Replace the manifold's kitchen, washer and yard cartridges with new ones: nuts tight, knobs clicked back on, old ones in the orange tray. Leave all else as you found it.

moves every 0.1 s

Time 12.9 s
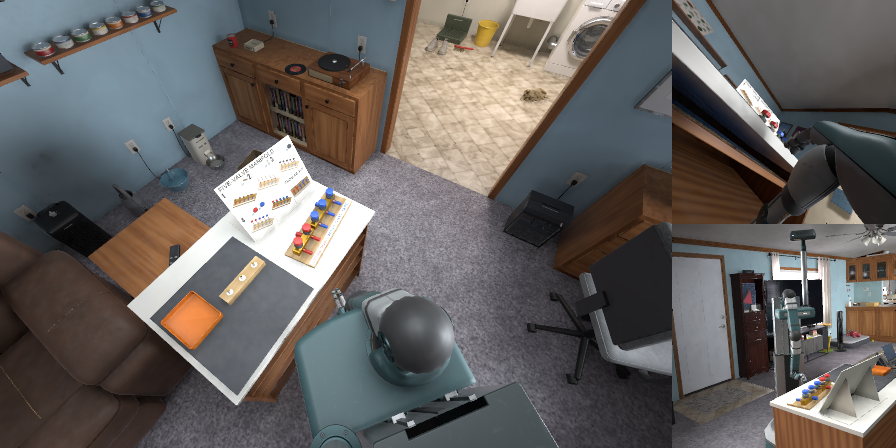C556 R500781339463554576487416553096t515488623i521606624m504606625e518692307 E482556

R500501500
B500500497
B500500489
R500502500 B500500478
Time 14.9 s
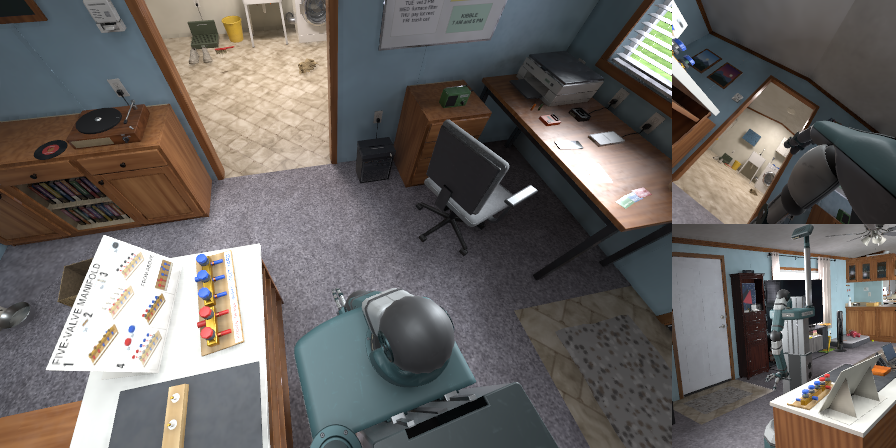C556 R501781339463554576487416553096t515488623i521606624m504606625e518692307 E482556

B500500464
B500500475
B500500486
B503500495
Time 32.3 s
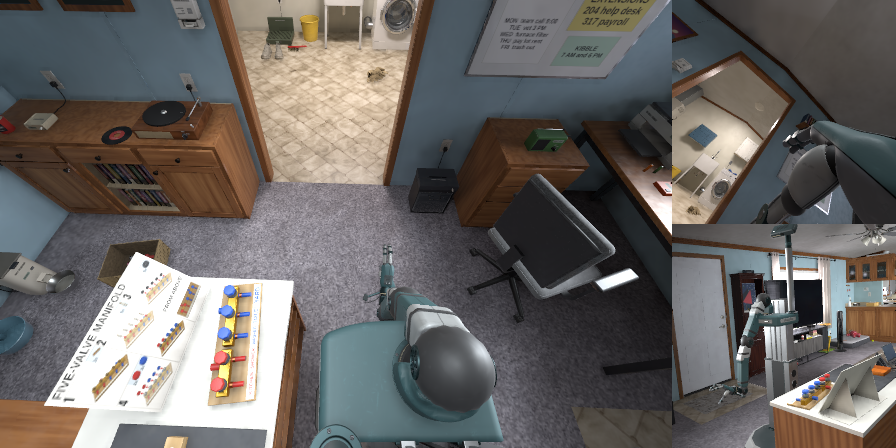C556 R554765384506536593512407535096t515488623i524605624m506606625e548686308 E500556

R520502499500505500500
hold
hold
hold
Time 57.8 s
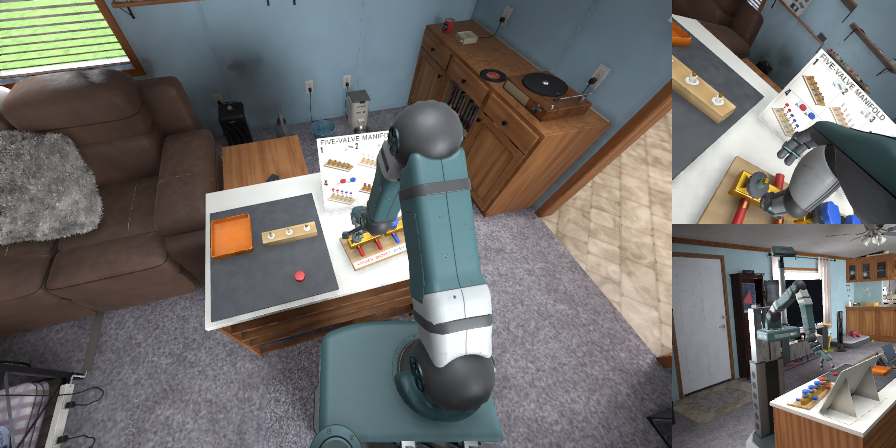C556 R519700379500600499483500599050t515515624i523579625m507579625e532563329 E500556

R501502500
hold
hold
hold
R500505500500506504500
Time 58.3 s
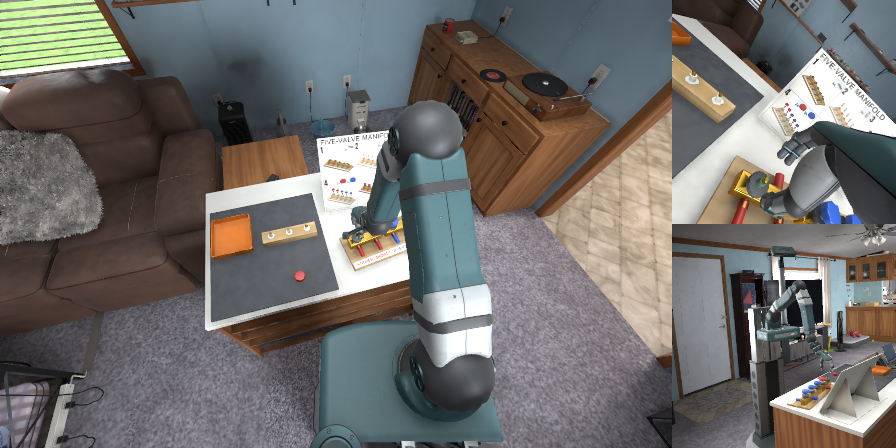C556 R519700379500600500483500599050t515515624i523579625m507579625e532563330 E500556

R501510500500511508500
R502513500499514510500
R502513500500514510500
R502513499500514510500
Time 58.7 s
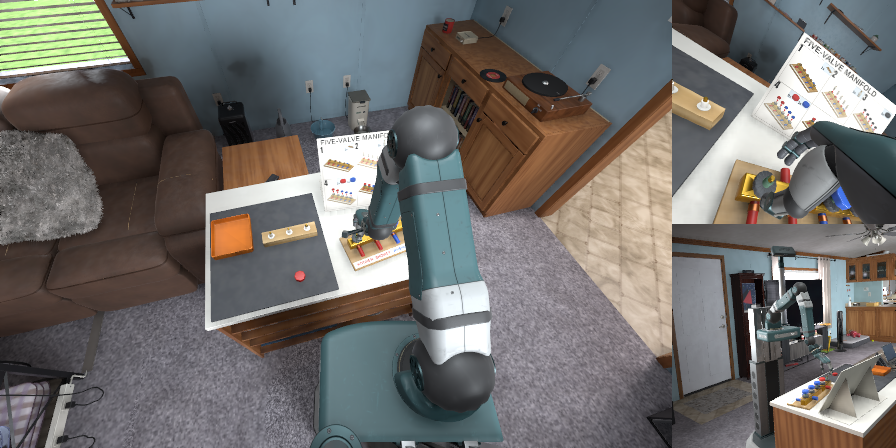C556 R519705379487599500502500600050t515515624i523579625m507579625e532568333 E500556

R502513499501514510500t500501500i500499500
R502515499502514511500m500499500
R503517499502513511500i501500500
R503519499502511509500t501509499i500496499m499496499
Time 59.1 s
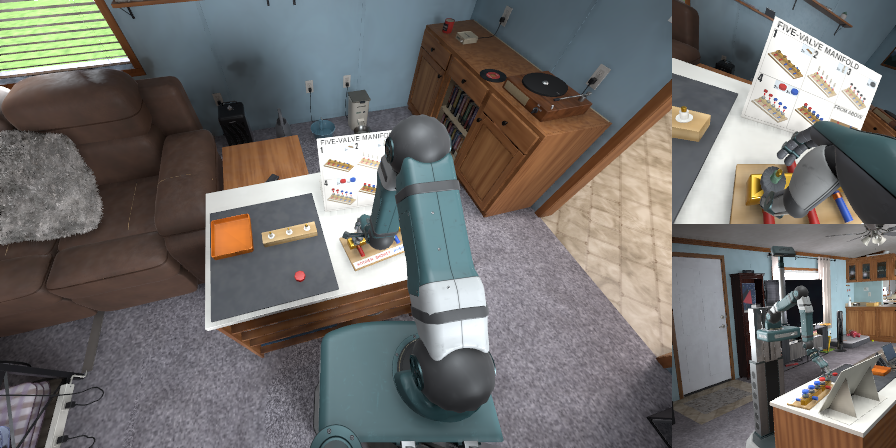C556 R519710379472596506522500598048t515515624i524579625m507579625e533574337 E500556

R502518499502509508500t500505500i500495500m500495500
R501513500t500504500i500495500
R501506500501502502500t500502501i500496501m500496501
Rt500503500i500495500m500495500
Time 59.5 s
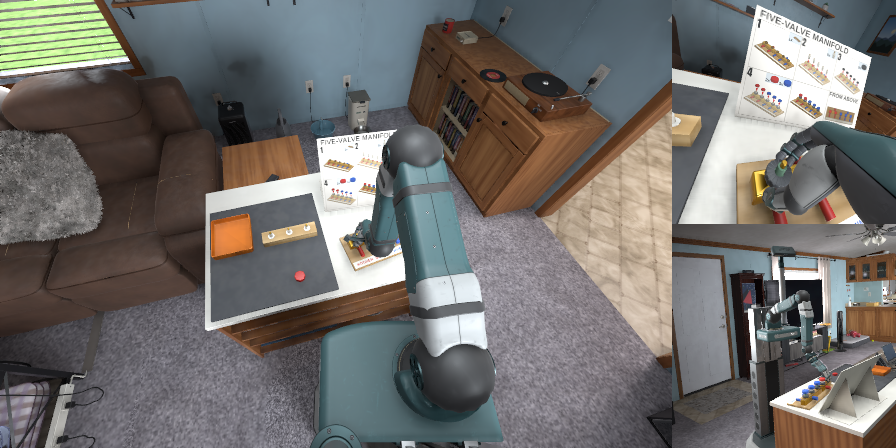C556 R519715379466593511530500595038t515521624i524573625m507574625e533580340 E500556

R501501499500500500500t500504500i500495500m500498500
Rt500506499i500496499m500496499
Rt501517496i499490498m499491497
R499501499500497498500t502526491i498486496m499486495
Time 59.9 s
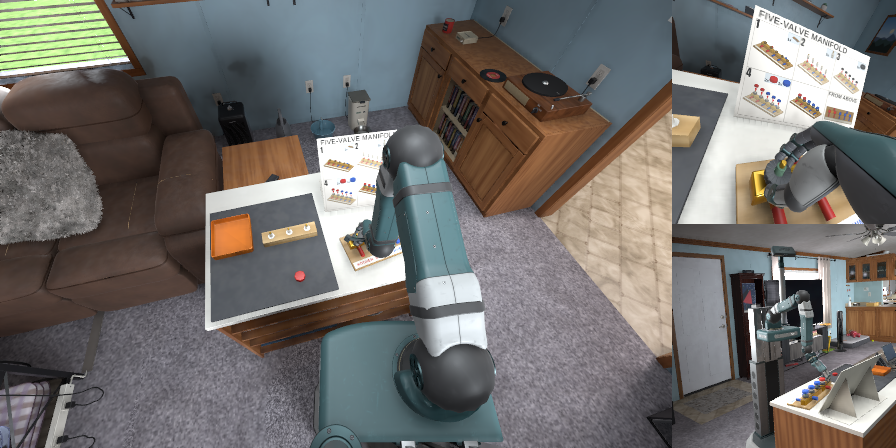C556 R520715379466593511530500595031t516526624i524571626m506572625e533580340 E500556

R498501501498486488500t502524492
R496500502496472478500i498485496m500486496
R494500501498461470500t501519495i498487497m500489497
R494500499503456468500t500516496i499489498m500491498
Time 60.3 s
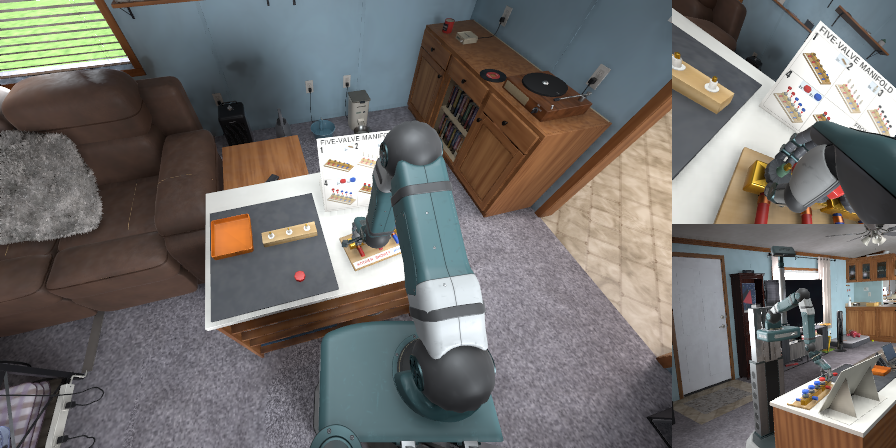C556 R519715379498600501486499599030t516526624i524570625m506571626e531577338 E500556

R494501497509454468500t500512497i499492498m500493497
R495502495513456469500t500510498i499493499m501493498
R496503494516461472500
R497504494518469477500t501507498i499495499m500495498
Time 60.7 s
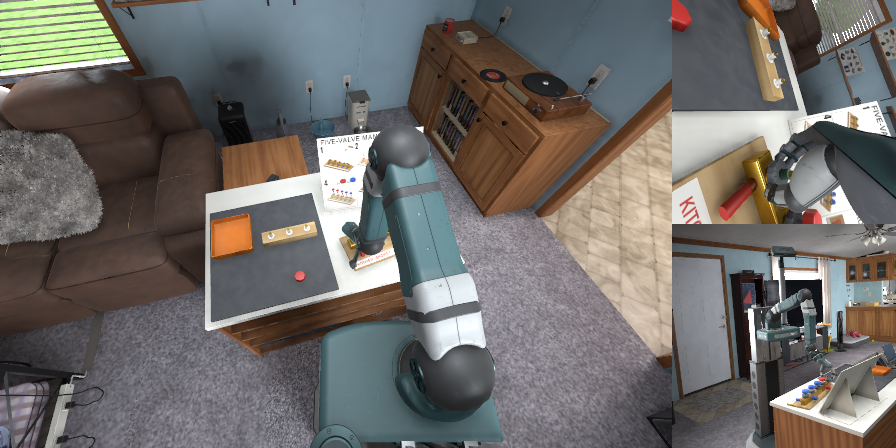C556 R519715379532590530432500573031t515525624i524570625m507571626e526578338 E500556

R498503496513481486500t500503499i500498499m499498499
R500502498t500499500i500501500m499501500
R502501501494508506500t500498500i501504500m500504500
R502500503486520515500t500496500i501505500m500505500
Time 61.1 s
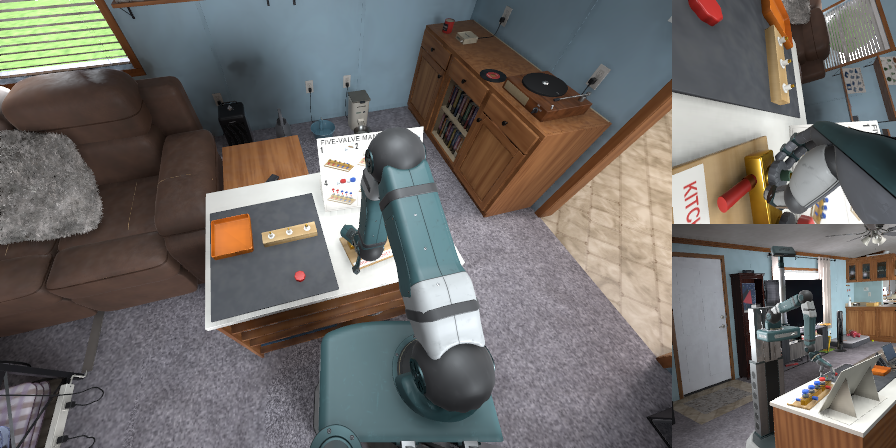C556 R519715379533589532430500572035t515523624i524573625m506574626e525581339 E500556

R503500505483530522500t500497500
R504499505484535525500i500501500
R504499503488534524500t500498500m500500499
R501500503493528519500t500498500
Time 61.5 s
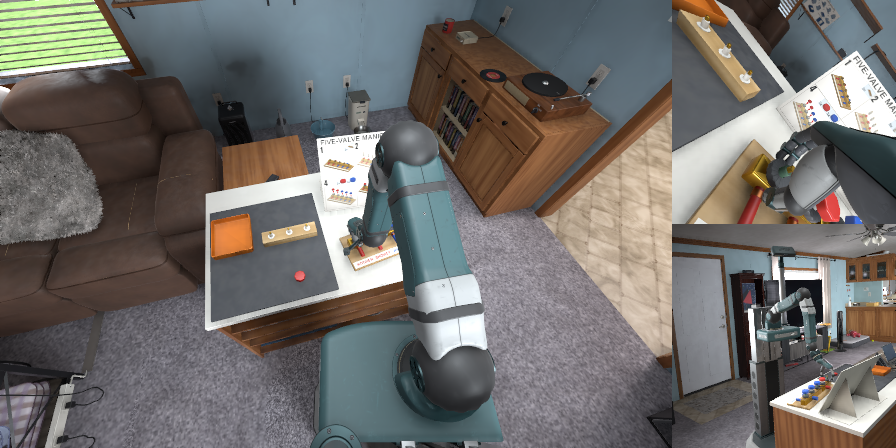C556 R519715379508600503472500596040t515520624i525575625m506576625e529577337 E500556

R490500507496515512500i499500500
R481501510m501499500
R495501508500501501500
R516501503500504500500
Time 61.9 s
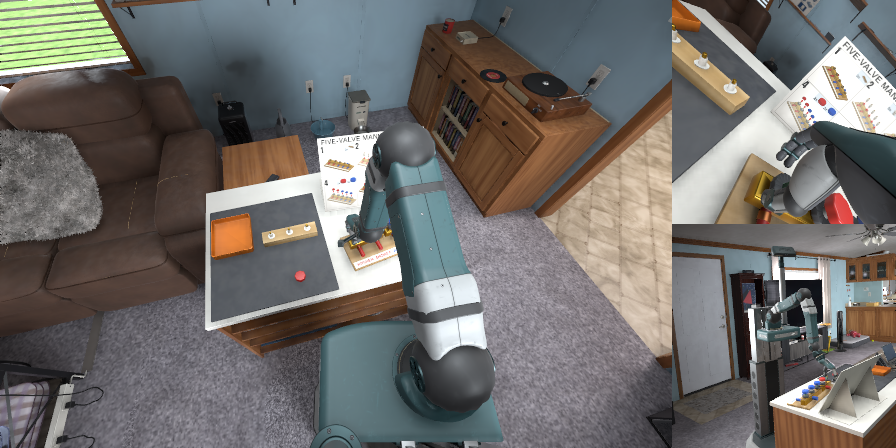C556 R517715382500600500481500598043t517517624i524575625m506575625e529577337 E500556

R527500504500506500500
R527500506501506500500
R522501494501505500500t496504500
R513501478
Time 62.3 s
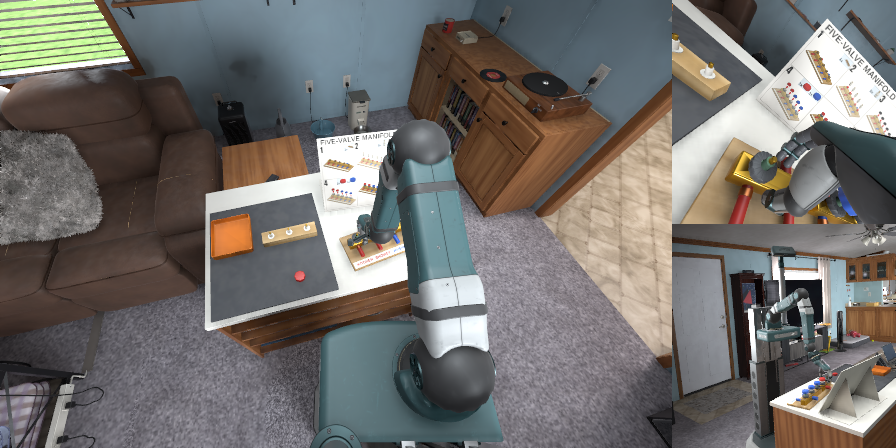C556 R526715380500600500489500599042t515518624i524575625m507575625e534577338 E500556

R494501480500497500500t500501500
R476501491500493499500t501500500
R465502493499491500500i501497500
R465502491499491500500i501492500
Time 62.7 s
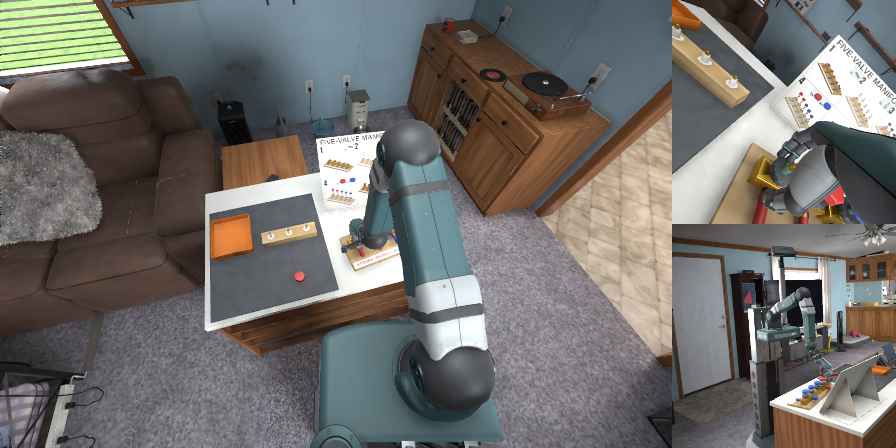C556 R516715376500600500480500598045t515519624i524577625m506581626e529576336 E500556

R477502504
R493501521500500500500i500499500m500493499
R510501520500503501500m500498500
R522501509500506500500
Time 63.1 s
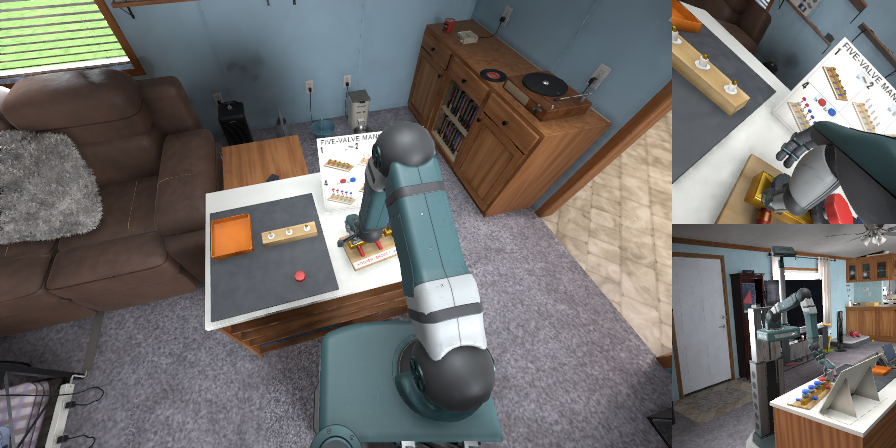C556 R516715382500600500481500598042t518518624i524575625m507575625e528577337 E500556

R527500505500506500500m500501500
R527500506501506500500t496502500
R523501494500505500500t496504500
R514501479
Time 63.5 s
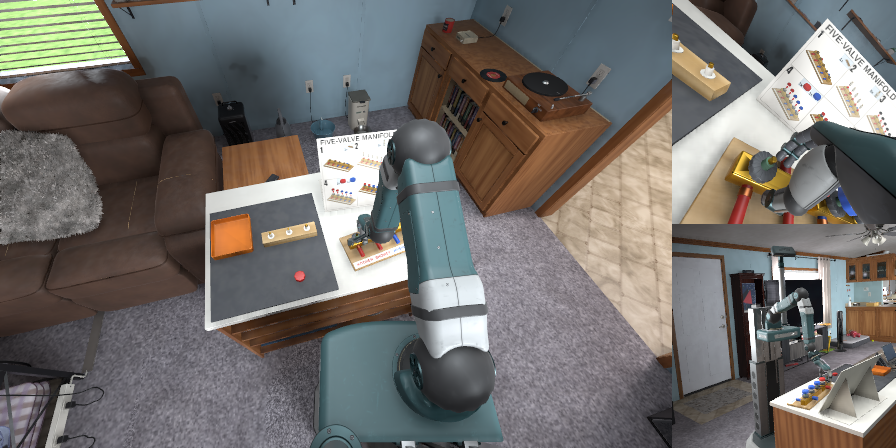C556 R525715380500600499489500599042t515518625i524575625m507575625e534577338 E500556

R494500480500498500500t500501500
R476501491501493500500
R465503493500491500500
R464502491499491500500i501492500
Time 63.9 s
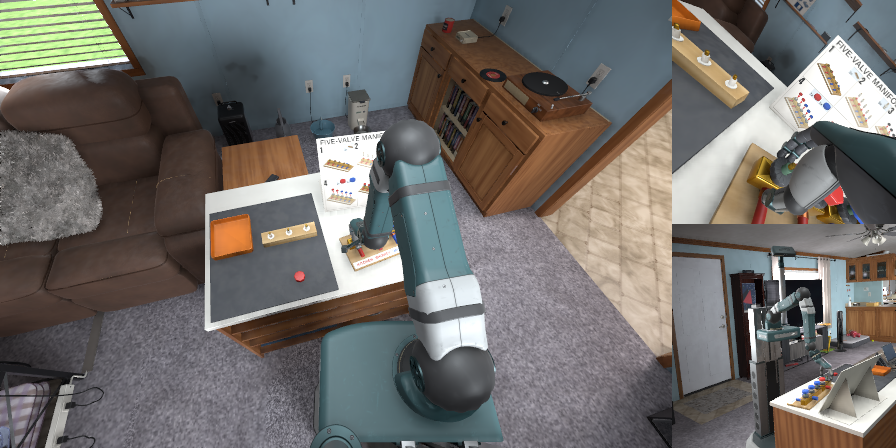C556 R516715376500600500480500598045t515519625i524577625m506581626e529576336 E500556

R477501504
R493501521500499500500i500499500m500493499
R510502520500503500500i500501500m500498500
R522501508500506500500
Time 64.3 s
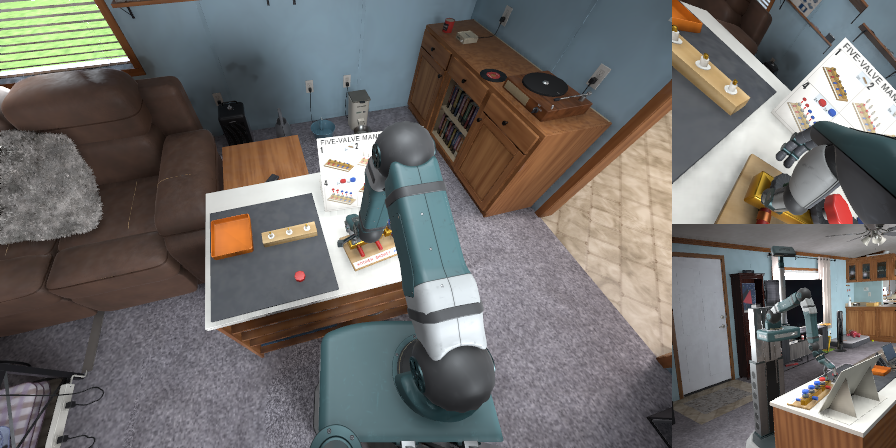C556 R516715382500600500480500598042t518518625i524575626m506575625e528577337 E500556

R527500505500507500500m500501500
R527500508501506500500
R518501508500504500500t496504499
Rt497504499
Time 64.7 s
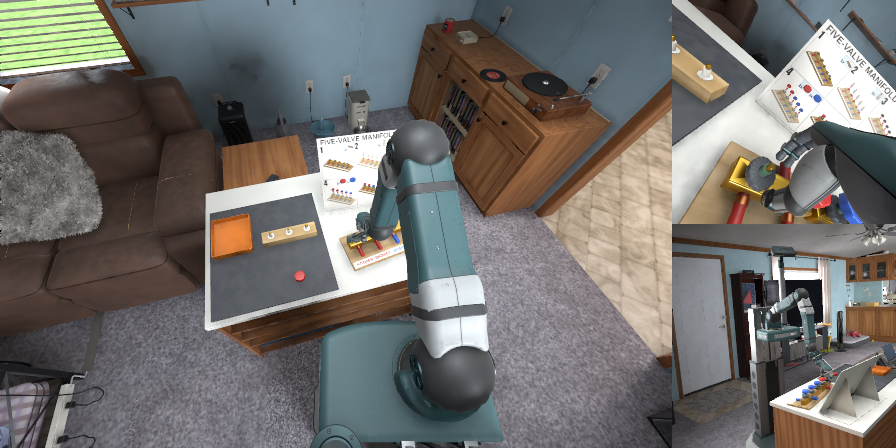C556 R524715384500600499488500599042t515518624i524575626m506576625e533577338 E500556

Rt499501500
hold
R501501498t501499500
R505501486500501500500
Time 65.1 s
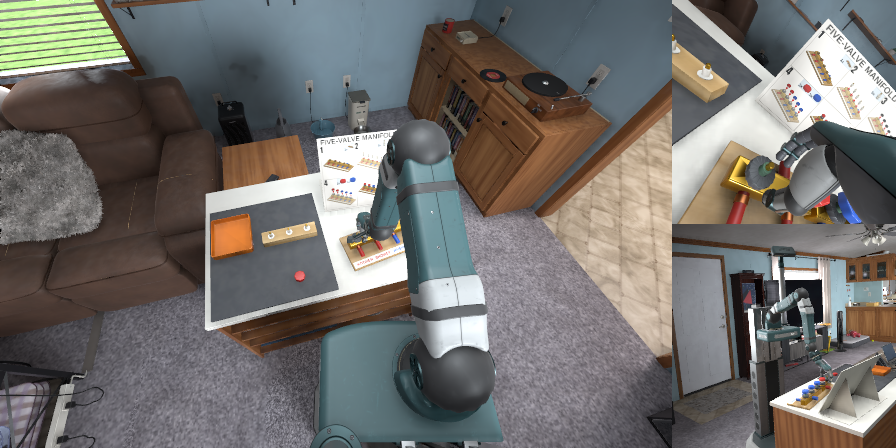C556 R525715383500600500488500599042t514519624i524575626m506576625e534577338 E500556

R507501475
R493501480501498500500
R475501492500494500500
R465502493499491500500
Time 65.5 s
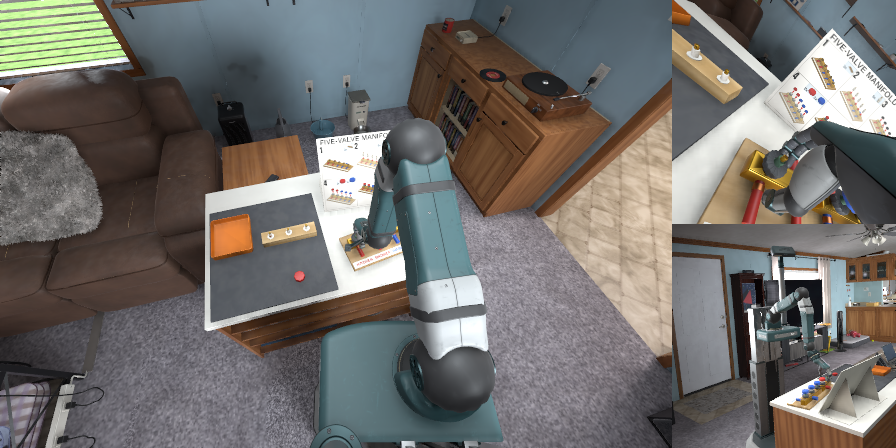C556 R520714377500600500484500599046t515518624i524581626m506578625e531576337 E500556

R465502491500491500500i501492499
R477502504500495500500i500495499m501494499
R493502521499500500500i500499500m500493499
R510501520499503500500m500498500
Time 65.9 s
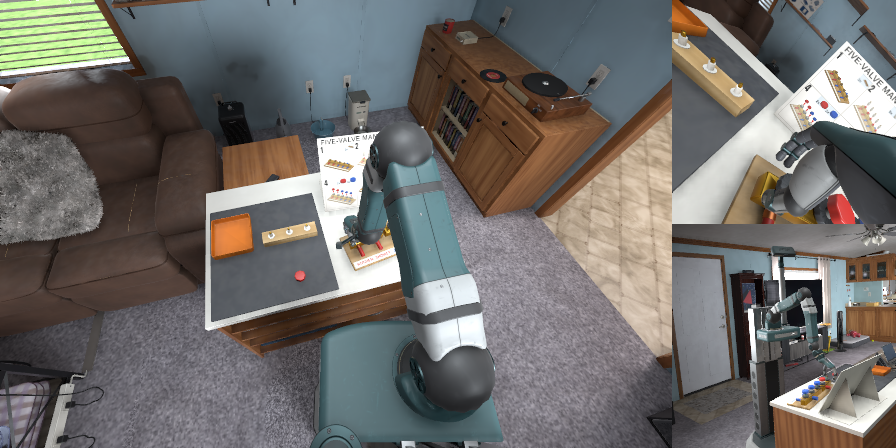C556 R514715381500600500479500598041t515518624i524575625m506575625e527577337 E500556

R522500509500505500500
R527500505501507500500m500501500
R527500505501507500500
R522501493500505500500t496505500
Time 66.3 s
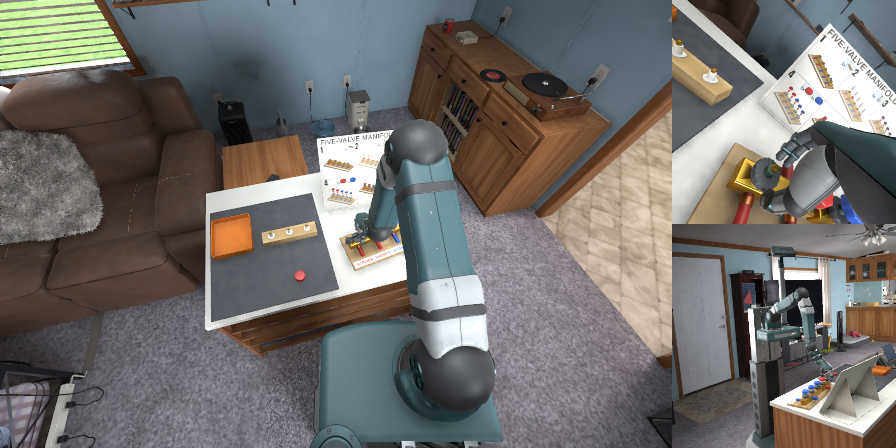C556 R524714383500600500488500599043t515517624i524575626m506575625e533577338 E500556

R514501479
R494501481500498500500t500501500
R476501491500494500500
R465502493500491500500
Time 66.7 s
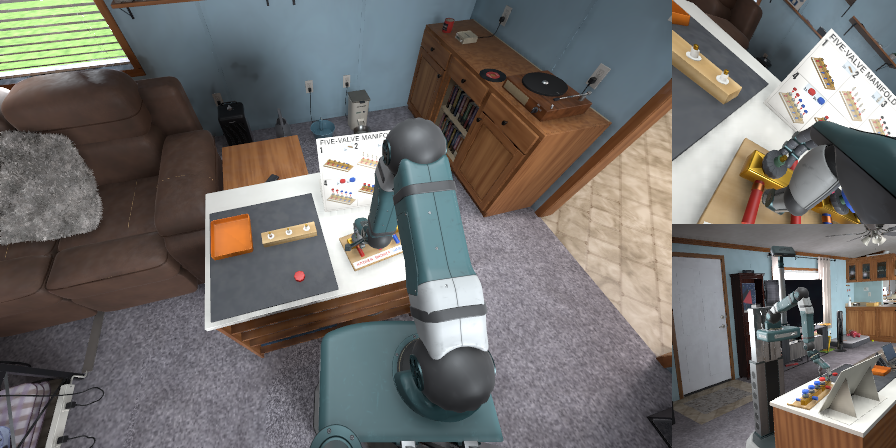C556 R520714377500600501484499599046t515519624i524581626m506578625e531575337 E500556

R464502491500491499500i501492499
R477502504i500494499m501494499
R493501521499500500500i500499500m500493499
R510501520499503500500i500501500m500498500
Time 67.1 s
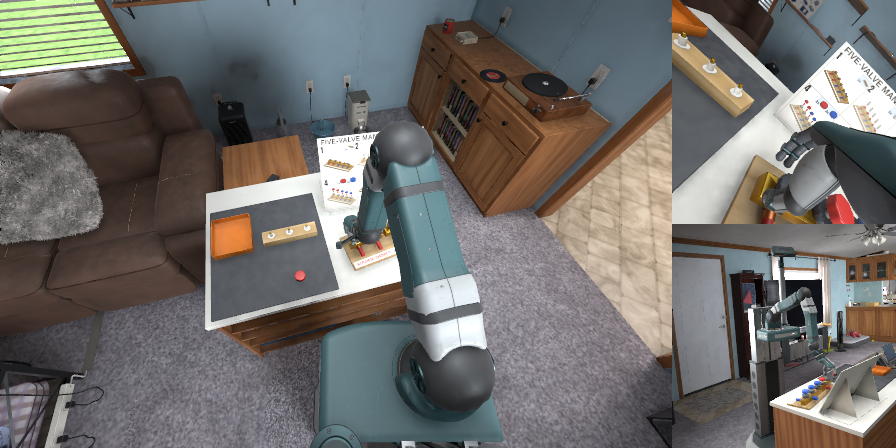C556 R514714381500600500479500598041t515519624i524574625m506575625e527576337 E500556

R521501509500505500500
R527500504501507500500m500501500
R528500505501507500500t496502500
R523501494500505500500
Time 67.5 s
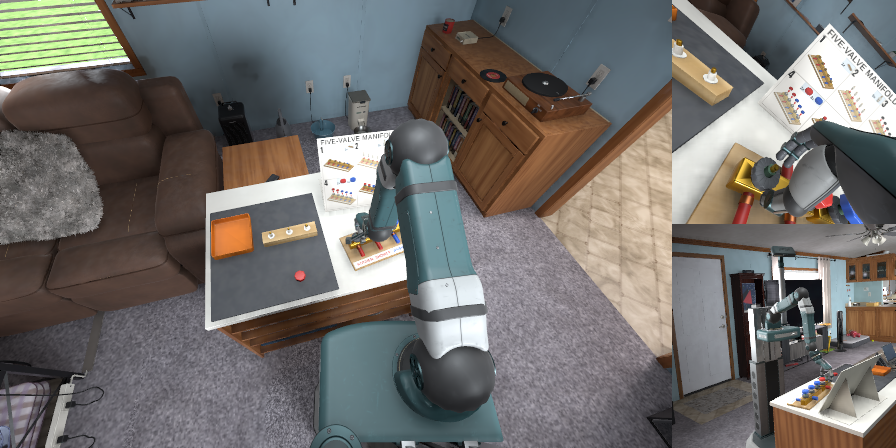C556 R524714383500600500488500599043t515517625i524575625m506575625e533576338 E500556

R514501479t498503500
R494501481500498500500t500501500
R476501491500494500500
R465502493500491500500
